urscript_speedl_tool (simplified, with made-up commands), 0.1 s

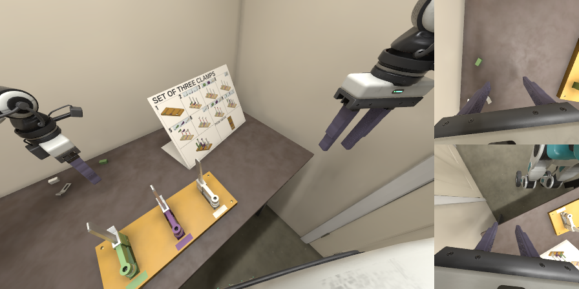R 301 270 264, 0 100 0, -100 0 -8, 50. L -433 423 280, 0 100 -1, 85 -1 -52, 92. Base. Camera 1338, 0 72 70, 100 0 0

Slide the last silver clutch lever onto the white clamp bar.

right: speedl(in_tool([0.000, 0.000, 0.000, 0.00, 0.00, 0.00]), a=5)
right: rq_move(156)
left: speedl(in_tool([-0.104, -0.180, 0.034, 0.01, -0.04, -1.26]), a=5)
left: rq_move(71)
set_base([0.000, 0.000, 0.00])
